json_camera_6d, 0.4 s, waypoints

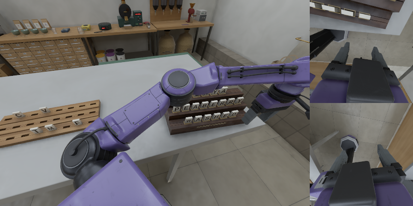R 636 249 -2, 0 69 72, 58 59 -57, 94. L 400 63 461, 0 70 72, 99 -12 12, 70. Base. Head 45 46. Camera 1557, 0 -69 -72
{"right": {"position": [0.636, 0.249, -0.002], "rotation": [0.817, -0.415, 0.400, 0.577, 0.588, -0.567], "gripper": 0.094}, "left": {"position": [0.400, 0.063, 0.461], "rotation": [-0.167, -0.708, 0.686, 0.986, -0.122, 0.115], "gripper": 0.070}, "base": [0.000, 0.000, 0.000], "head": [0.788, 0.803]}

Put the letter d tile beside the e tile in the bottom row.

{"done": true}
